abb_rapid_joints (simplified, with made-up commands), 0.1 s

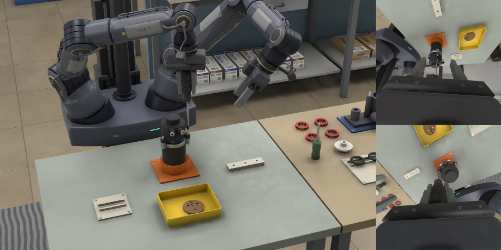R joints -23 52 53 59 -47 102 -92, 433 107 297, 0 0 -100, -37 -93 0, 29. L joints 27 31 29 65 -2 98 -108, 486 250 269, -19 -54 -82, 94 -34 0, 61. Torso joints 532. Base. Camera 1968 -352 1146, -82 24 -52, 30 95 -2
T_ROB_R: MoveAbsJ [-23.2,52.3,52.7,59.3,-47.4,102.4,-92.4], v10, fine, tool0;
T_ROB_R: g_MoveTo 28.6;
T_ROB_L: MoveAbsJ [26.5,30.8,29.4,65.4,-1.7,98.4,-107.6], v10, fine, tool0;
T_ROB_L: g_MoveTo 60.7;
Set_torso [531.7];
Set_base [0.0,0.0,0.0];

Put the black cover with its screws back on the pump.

T_ROB_R: MoveAbsJ [-21.8,53.0,54.2,61.1,-48.6,101.6,-93.4], v80, fine, tool0;
T_ROB_R: g_MoveTo 18.6;
Set_base [-0.1,0.0,0.0];
